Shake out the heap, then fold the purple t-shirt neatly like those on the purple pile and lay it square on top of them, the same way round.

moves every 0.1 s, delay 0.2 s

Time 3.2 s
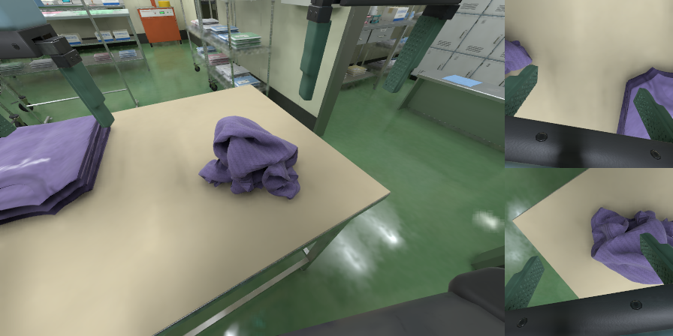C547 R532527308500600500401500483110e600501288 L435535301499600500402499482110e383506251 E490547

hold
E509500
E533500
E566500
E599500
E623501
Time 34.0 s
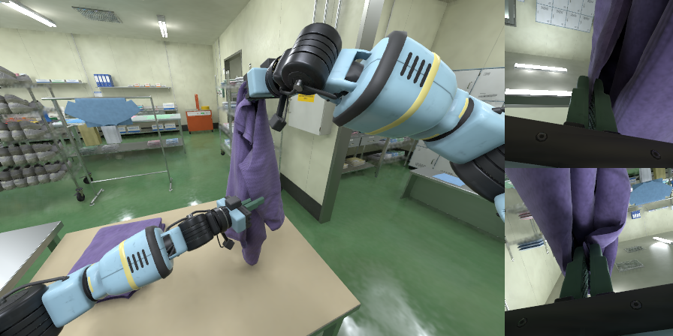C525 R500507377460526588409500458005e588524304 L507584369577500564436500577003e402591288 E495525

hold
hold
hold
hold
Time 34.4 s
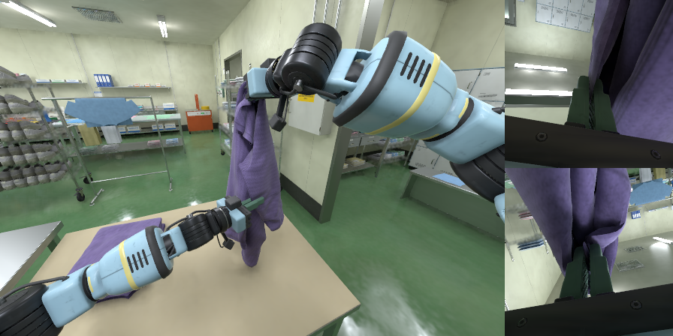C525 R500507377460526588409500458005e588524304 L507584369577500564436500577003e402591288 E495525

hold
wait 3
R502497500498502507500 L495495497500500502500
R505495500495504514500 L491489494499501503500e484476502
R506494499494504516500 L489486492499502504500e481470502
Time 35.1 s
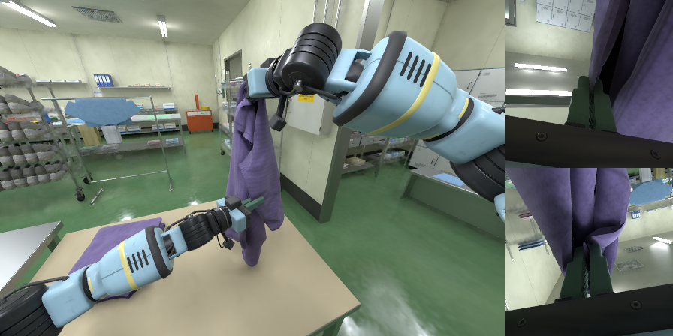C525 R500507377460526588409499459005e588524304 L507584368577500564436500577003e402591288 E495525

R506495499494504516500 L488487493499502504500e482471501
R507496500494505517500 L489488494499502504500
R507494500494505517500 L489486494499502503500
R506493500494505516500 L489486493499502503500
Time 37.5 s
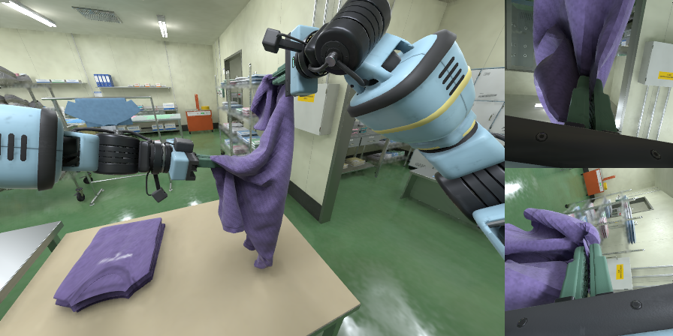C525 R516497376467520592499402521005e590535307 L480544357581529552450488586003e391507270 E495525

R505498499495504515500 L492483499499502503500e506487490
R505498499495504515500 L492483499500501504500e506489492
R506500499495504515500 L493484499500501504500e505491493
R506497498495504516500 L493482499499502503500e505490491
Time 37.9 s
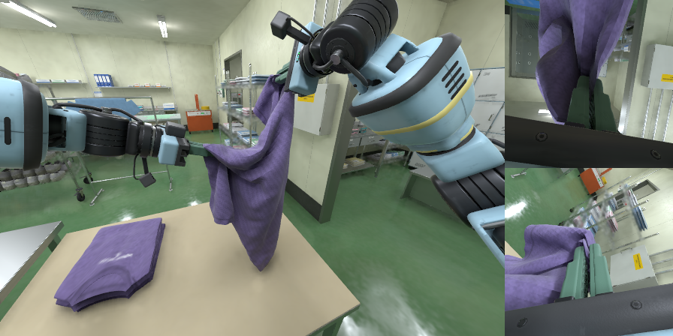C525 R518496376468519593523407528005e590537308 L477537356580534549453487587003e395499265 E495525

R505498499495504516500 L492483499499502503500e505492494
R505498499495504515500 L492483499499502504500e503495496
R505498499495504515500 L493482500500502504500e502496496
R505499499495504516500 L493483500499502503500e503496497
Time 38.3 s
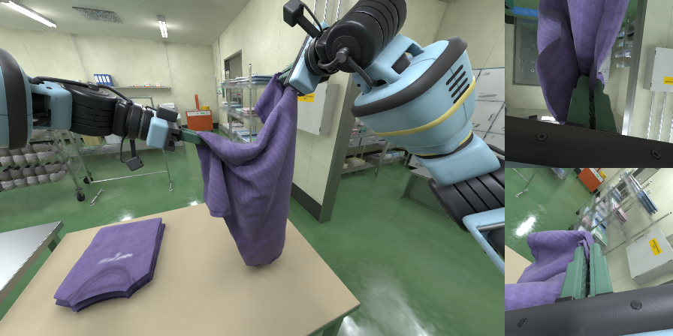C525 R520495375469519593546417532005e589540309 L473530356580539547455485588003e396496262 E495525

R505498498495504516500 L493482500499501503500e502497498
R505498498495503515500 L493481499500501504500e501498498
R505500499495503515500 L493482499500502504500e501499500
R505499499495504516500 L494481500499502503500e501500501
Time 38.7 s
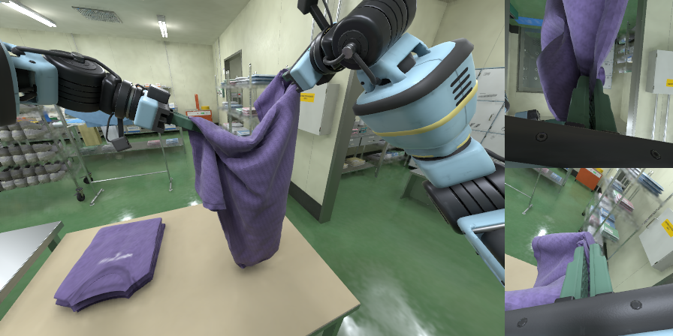C525 R522495375470519593566433535005e588542309 L470522356578543545458484589003e397494260 E495525

R505497498495504516500 L494480501499502503500e502500502
R505501499494504515500 L494483501499502503500e502502505
R505499498495504515500 L494481501500502503500e501502504
R504499498495504515500 L494480500500502504500e502502505
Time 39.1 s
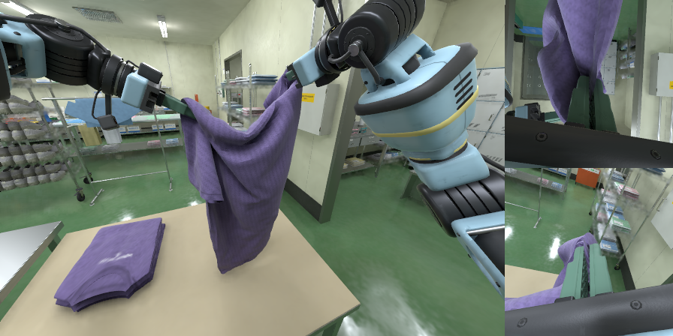C525 R525495374470519594581453535005e588544310 L467514356577548542461483591003e398493260 E495525

R504499498495504516500 L494480500500502504500e504501505
R505501498494504516500 L494482501499501503500e505502508
R506499498495504515500 L494480502499501503500e505503508
R505500498495504515500 L494481502499502503500e508503511
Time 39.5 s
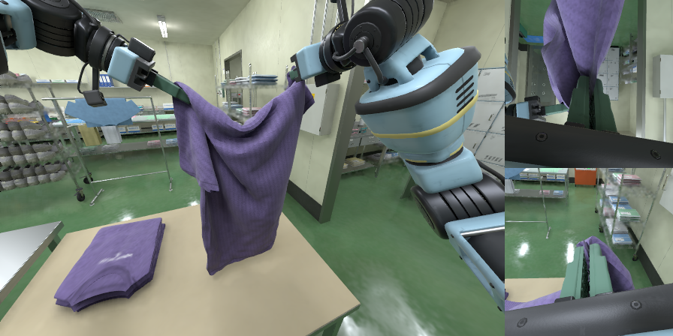C525 R527494373471520594591476533005e586546311 L464505356575552540465482592003e399494263 E495525

R504498498496504515500 L495480502500502503500e509502509
R502501499497502509500 L497490501e506502509
L499495500
hold
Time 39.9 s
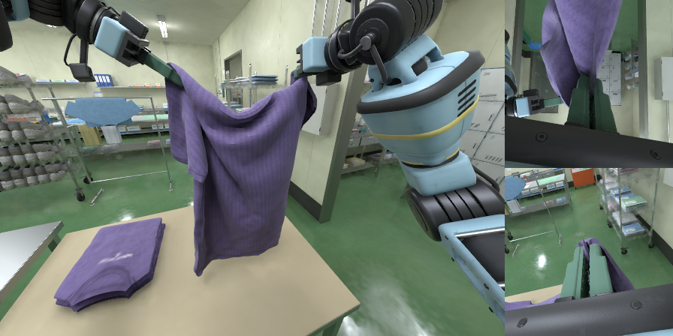C525 R529494373472520594596499529005e584548312 L462497357574556537467481593003e402495267 E495525

hold
hold
hold
R500501501
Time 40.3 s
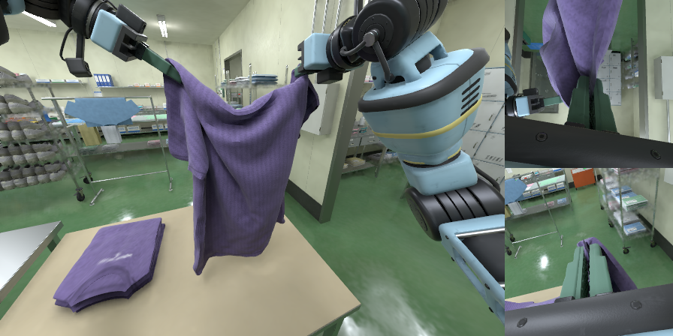C525 R529494372472520594596500529005e584548311 L462497356574556537467481593003e403495267 E495525

hold
hold
hold
hold
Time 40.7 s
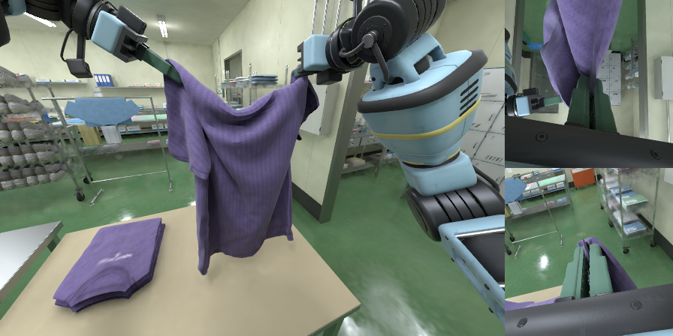C525 R529494372472520594596499529005e584548311 L462497356574556537467481593003e403495267 E495525

hold
hold
hold
hold
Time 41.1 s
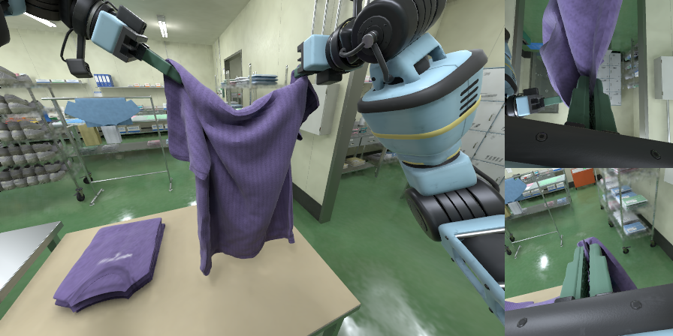C525 R529494372472520594596499529005e584548311 L462497356574556537467481593003e403495267 E495525

hold
hold
hold
hold
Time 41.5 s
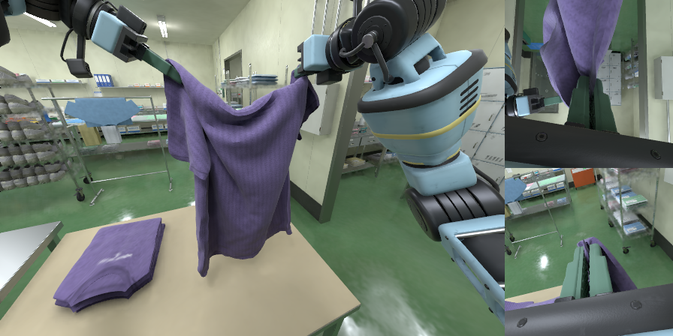C525 R529494372472520594596499529005e584548311 L462497356574556537467481593003e403495267 E495525

hold
hold
hold
hold
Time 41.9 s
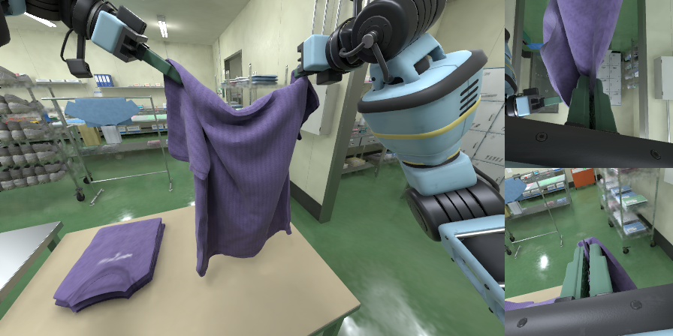C525 R529494372472520594596499529005e584548311 L462497356574556537467481593003e403495267 E495525

hold
hold
hold
hold
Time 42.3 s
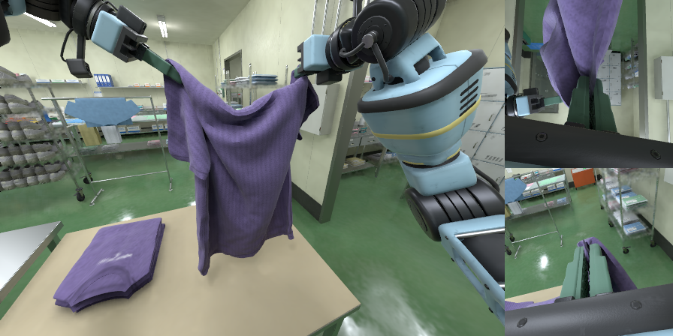C525 R529494372472520594596499529005e584548311 L462497356574556537467481593003e403495267 E495525

hold
hold
hold
hold
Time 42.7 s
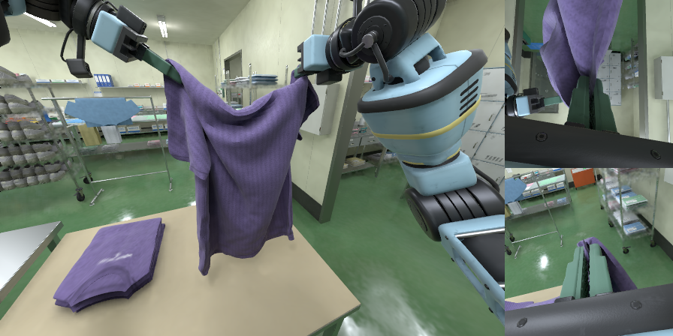C525 R529494372472520594596499529005e584548311 L462497356574556537467481593003e403495267 E495525

hold
hold
hold
hold
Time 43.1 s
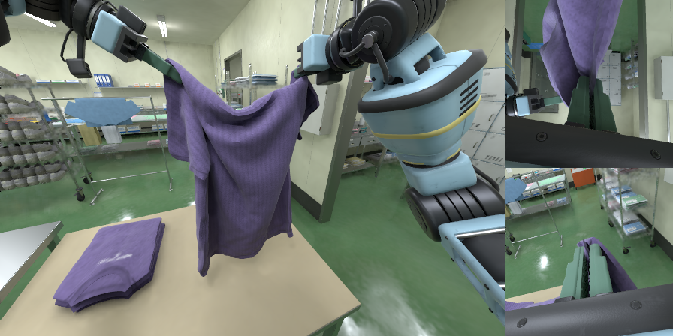C525 R529494372472520594596499529005e584548311 L462497356574556537467481593003e403495267 E495525

hold
hold
R501500500
R503500499 L498500500
R505500499 L495500500
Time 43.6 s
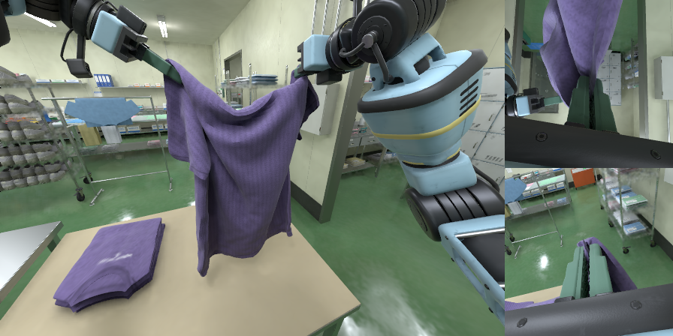C525 R529494372472520594596499529005e584548311 L462497356574556537467481593003e403495267 E495525

R506500499 L494499500e496503501
R505500499 L494499500e495505504
R505499499 L493500501
R505501500 L493502501
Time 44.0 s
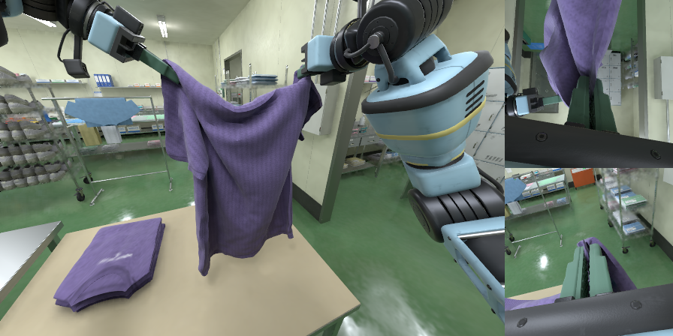C525 R531494372472520594596499529005e586549311 L460497357574556538467481593003e402496267 E495525

R505499499 L495499500
R506499498 L495499499
R506500499 L495500500e496505504
R505500499 L494500500
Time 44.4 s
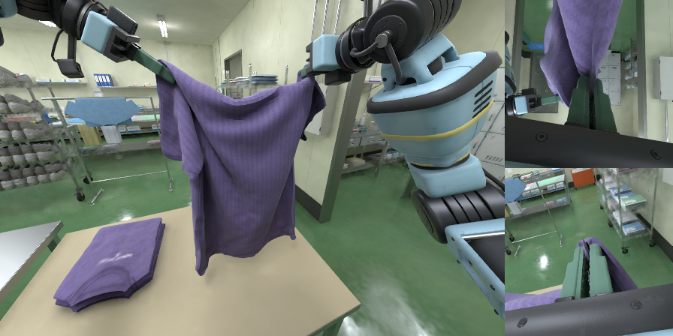C525 R533494372472520594596499529005e587549311 L458497357574556537467481593003e400497267 E495525

R504500499 L493500501
R505500499 L494499500
R506499499 L495500500
R506499499 L495500500
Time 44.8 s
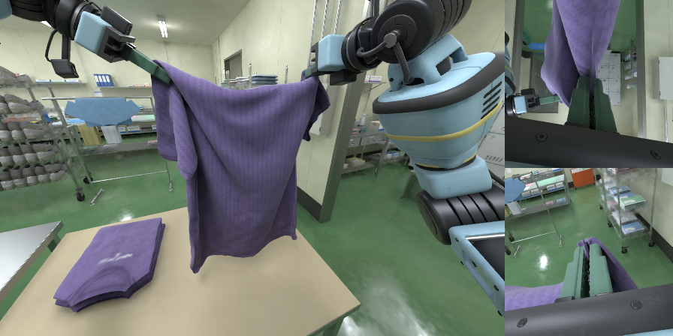C525 R535494371472520594596499529005e589549310 L455497357574556537467482593003e399499268 E495525

R505500499 L494500500
R505500499 L494500500
R505500499 L494500500
R505500499 L495499500
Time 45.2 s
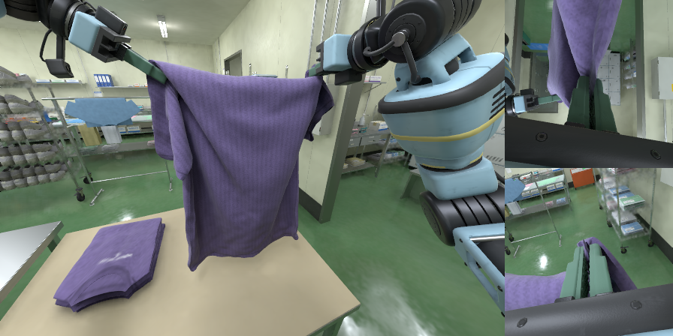C525 R537494371472520594596499529005e590550310 L453497357574556537467482593003e398499268 E495525

R503500500 L497499500
hold
hold
hold
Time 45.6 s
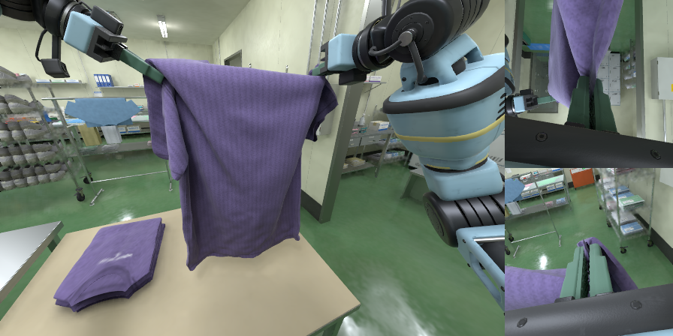C525 R539494371472520594596499529005e591550309 L451497357574556537467482593003e397500268 E495525

hold
hold
R500499500
hold
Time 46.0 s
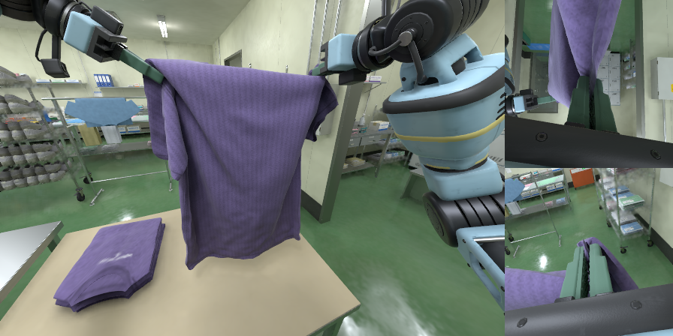C525 R539494371472520594596499529005e591550309 L451497357574556537467482593003e397500268 E495525

hold
hold
hold
hold
hold
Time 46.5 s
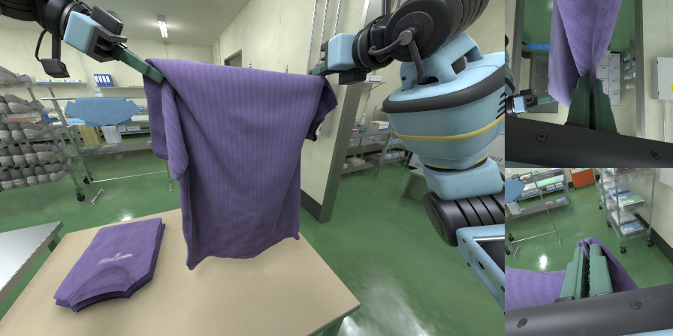C525 R539494371472520594596499529005e591550309 L451497357574556537467482593003e397500268 E495525

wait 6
R501485466 L504485467e482496478
R502470433 L509470434500500501500e469494461
R503461417 L509461417e471492454
R502476443 L506477442e485494470
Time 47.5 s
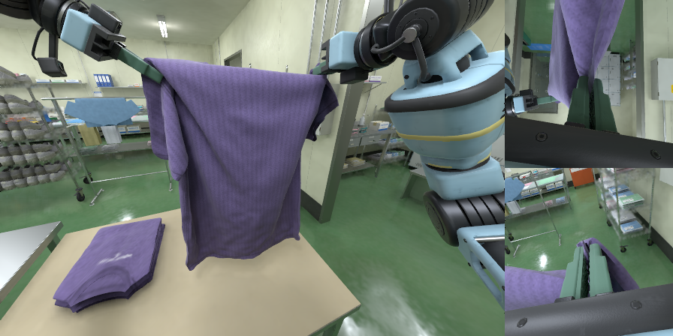C525 R539492365472521594596500529005e592548308 L452495352574556537467482593003e394499264 E495525

R501495483 L503495482
R497532538 L499532537
R494562577 L495562577
R494560570 L495560571
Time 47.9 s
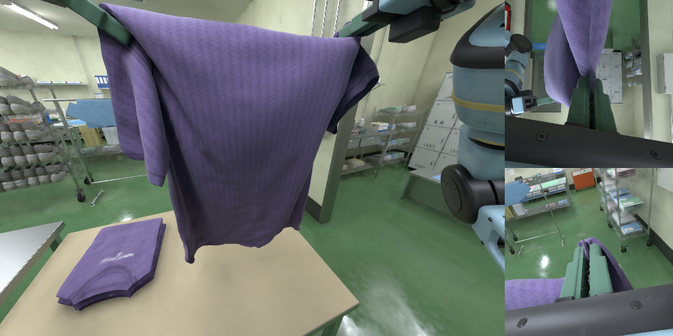C525 R540482344472520594596499529005e592537309 L454485330573556538467481592003e386497253 E495525

R497527531 L498527531501500499500
R502478475e496486500 L501477475
R506440429 L504440430
R506436424 L505436425
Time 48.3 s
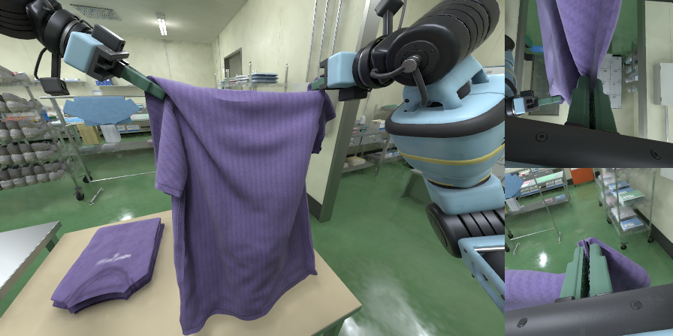C526 R538502365472521594596500529005e594555306 L453505352574557536468483593003e388505263 E495525

R504468460 L503468460
R499512515 L500512514e502501504
R495552566 L496552564e504517533
R494566580 L494566579e507525546
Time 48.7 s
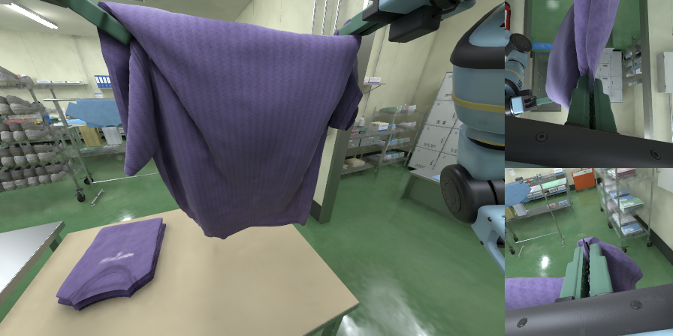C525 R540481343472519594596499529005e592537309 L455484330574556539467480592003e386498254 E495525

R496542549 L496542549
R499505503 L500503503
R503479463 L502477463
R504474453e510471494 L502473452
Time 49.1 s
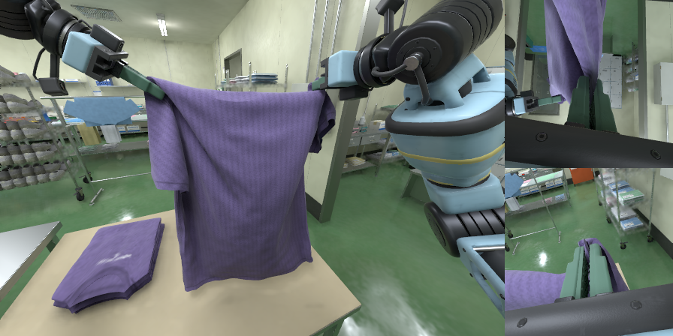C526 R538502365472521594596500529005e594555306 L453506352574557536468483593003e388505263 E495525

R503484472e510477494 L501484471
L501498495
hold
hold
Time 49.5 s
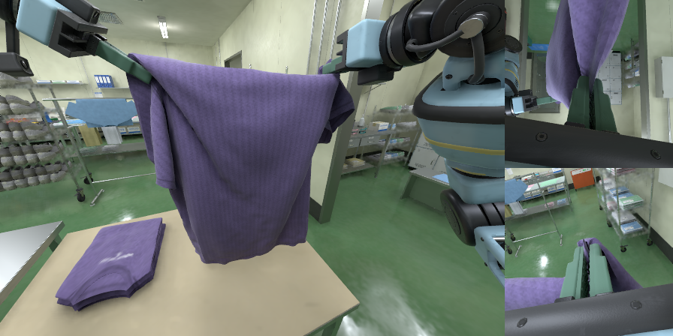C525 R539494353472519594596499529005e597547308 L454497340574556538467480592003e385502258 E495525

hold
hold
hold
hold
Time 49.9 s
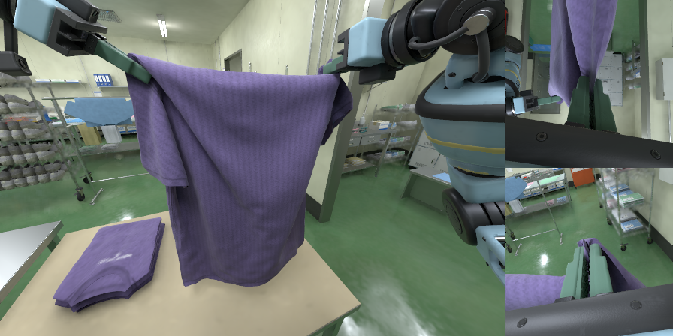C525 R539494353472520594596500529005e597547307 L454497340574556537467481593003e385502257 E495525

R500501503 L500501503
R500501502
L500500500
hold
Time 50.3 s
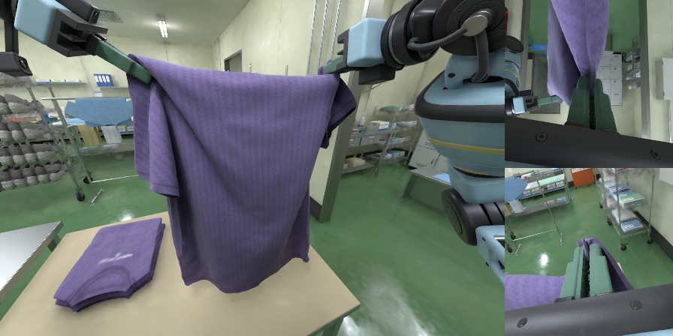C525 R539494353472520594596500529005e597547307 L454497340574556537467481593003e385502257 E495525

hold
hold
E493502
E473506
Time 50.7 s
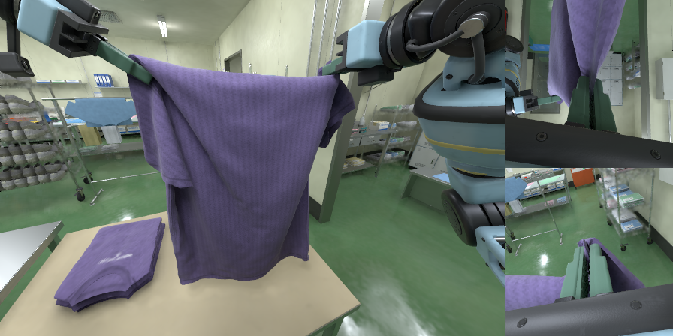C525 R539494354472520594596500529005e597548307 L454497341574556537467481593003e385502257 E495525

E443512
E410518
E382524
E361528
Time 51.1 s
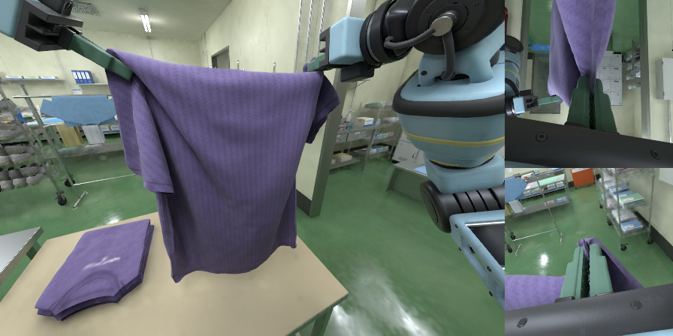C526 R527494357463520591593500538005e589547316 L443497336570556544459481589003e383501246 E490526

E350531
E351531
E362528
E384524
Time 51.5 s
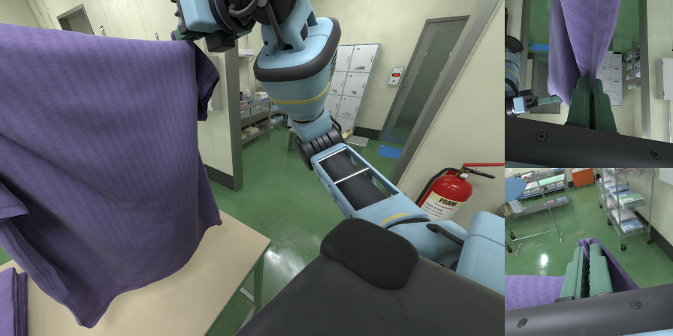C533 R455492353421520558559500581005e530545350 L396495290536556574418481554003e391499182 E458533

E414517
E449510
hold
hold
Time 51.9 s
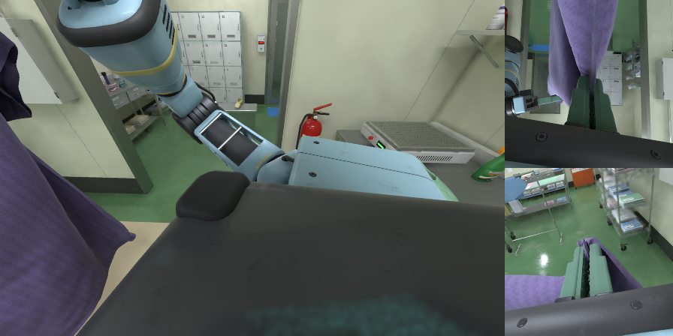C539 R399489313402520509509500600005e464543349 L379492229493556582402481504003e431497134 E427539

hold
hold
hold
hold
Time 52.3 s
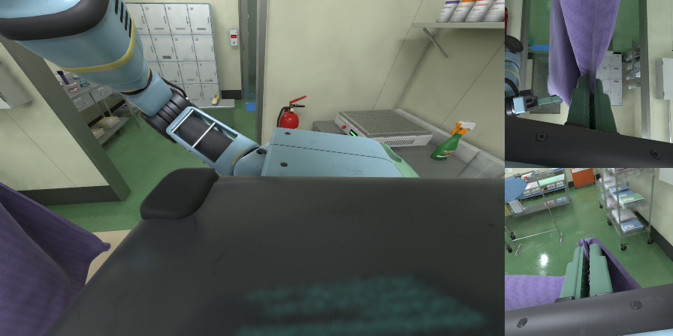C540 R392489305402520501501500600005e454542346 L380492219486556582402481496003e439497129 E422540

hold
E505500
E523497
E552494
E584489
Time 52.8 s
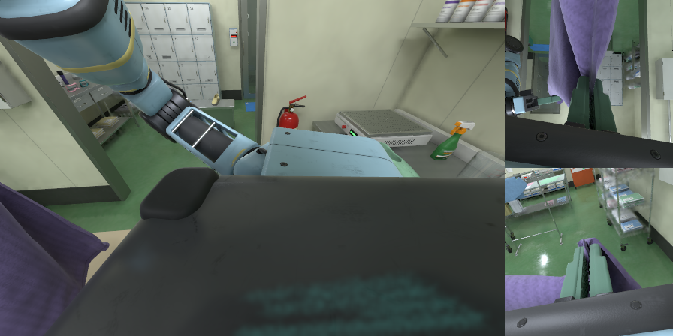C540 R392489305402520501501500600005e454542346 L380492220486556582402481496003e439497129 E422540

E614486
E636482
E650481
E654480
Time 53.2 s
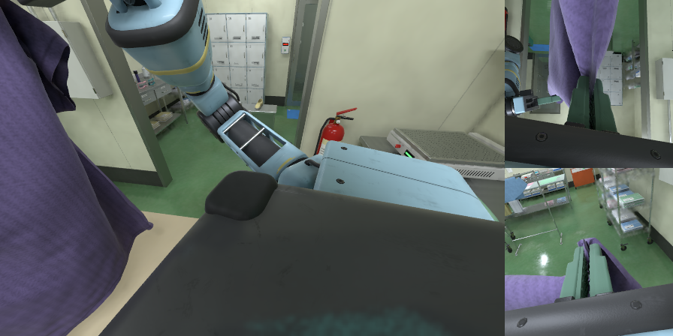C538 R419490333407520530531500595005e491543354 L382493256511556582405481526003e411497152 E440538

E648481
E631483
E606486
E573491
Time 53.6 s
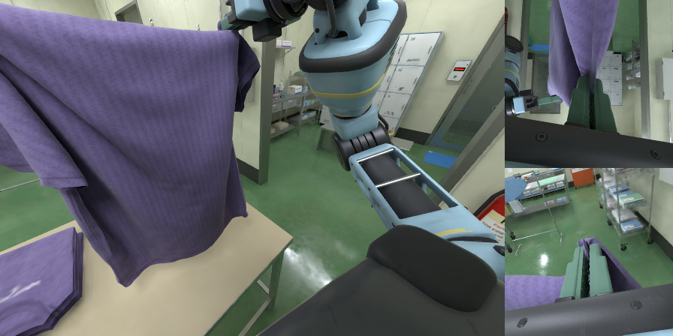C533 R498492360444520581582500557005e568545334 L422494321559556558440481578003e382499221 E477533

hold
hold
hold
hold
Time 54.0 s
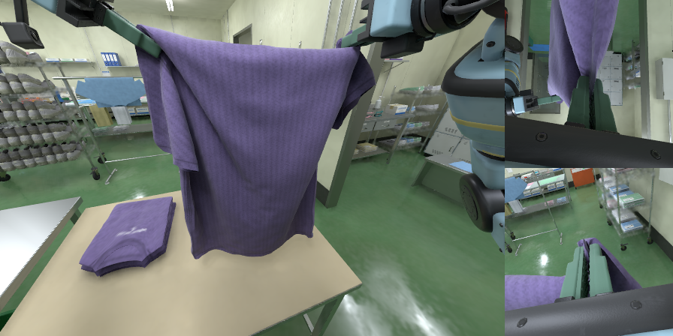C530 R547493351478520596597500522005e602546301 L461495344576556532473481595003e387500265 E499530

hold
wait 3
B499497502
B498492504
L501499499 B496488507
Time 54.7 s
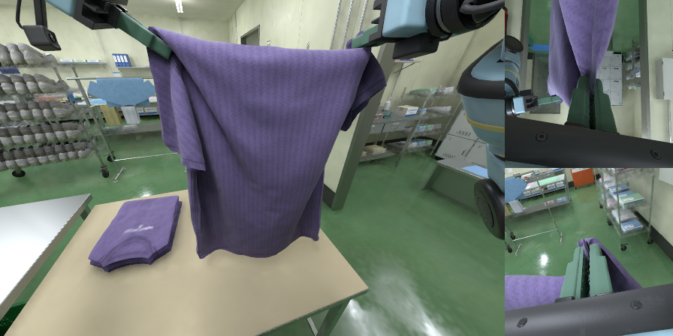C530 R549493350480520596598500521005e603546299 L463496344577556531475481595003e388500267 E500530

B494484509
B493479512
B493476514
B492473515
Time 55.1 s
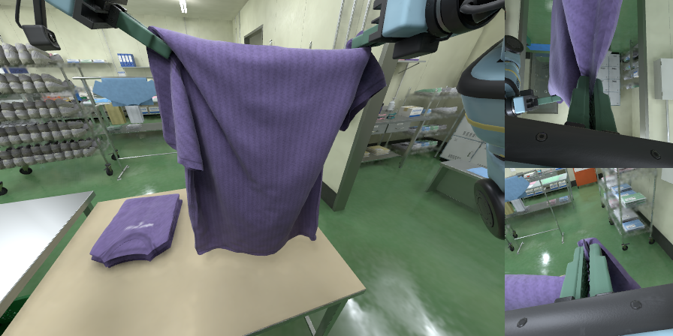C530 R549493350480520596598500521005e602546299 L463495344577556531475481595003e387500268 E500530

B491470517
B490467518
B489465520
B488464521
